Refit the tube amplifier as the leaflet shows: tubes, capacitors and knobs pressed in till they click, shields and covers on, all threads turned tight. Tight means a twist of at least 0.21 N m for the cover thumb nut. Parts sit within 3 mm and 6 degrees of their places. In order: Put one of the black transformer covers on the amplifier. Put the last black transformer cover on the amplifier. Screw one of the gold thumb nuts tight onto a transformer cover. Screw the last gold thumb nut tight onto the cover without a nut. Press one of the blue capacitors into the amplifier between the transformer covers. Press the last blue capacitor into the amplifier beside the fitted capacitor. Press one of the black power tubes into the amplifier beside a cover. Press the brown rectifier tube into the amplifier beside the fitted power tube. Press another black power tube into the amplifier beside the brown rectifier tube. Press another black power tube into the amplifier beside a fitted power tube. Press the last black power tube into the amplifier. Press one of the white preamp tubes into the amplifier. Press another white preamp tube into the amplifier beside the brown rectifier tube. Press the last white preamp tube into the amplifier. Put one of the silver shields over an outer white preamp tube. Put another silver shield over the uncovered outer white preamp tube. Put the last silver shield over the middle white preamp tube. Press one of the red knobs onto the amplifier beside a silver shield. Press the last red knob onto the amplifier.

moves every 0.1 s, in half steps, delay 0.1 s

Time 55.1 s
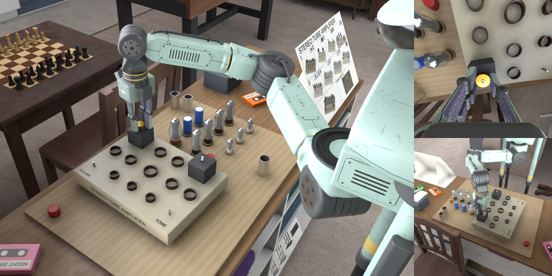C539 R461666472500600500422500438025e549623473

R500500502500614500500e502486498
R500500502500616500500
R500500502500618500500e506486498
R500500502500618500500
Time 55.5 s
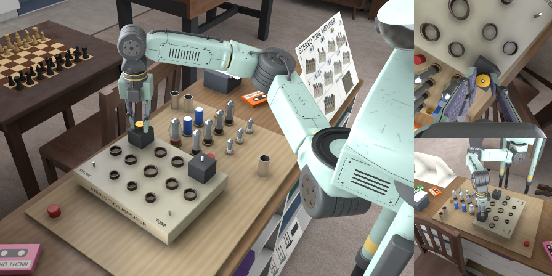C539 R461666472500600500400500504025e549621472

R502500502500616500500e508484498
R502500504500616500500
R504500504500616500500e506478496
R504500502500616500500
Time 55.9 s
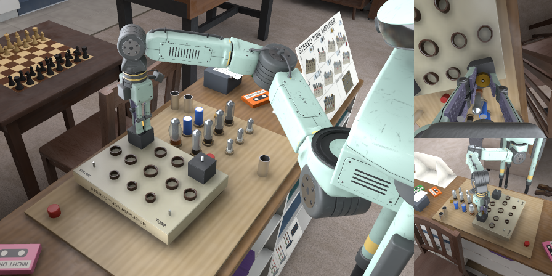C539 R460666472500600500443500582025e550618472

R504500502500618500500e506478496
R506500502500616500500
R506500502500616500500e506480496
R506500500500616498500e504474492
